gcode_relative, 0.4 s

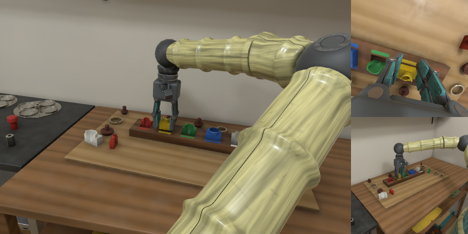R 777 -168 81, -1 0 -100, 4 100 0, 42. Base. Camera 15 -314 461, 90 13 -42, 18 -98 7

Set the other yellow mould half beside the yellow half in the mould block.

G91 G1 X3.7 Y-0.8 Z-3.0 A-0.5 B0.1 C0.0 S36.2
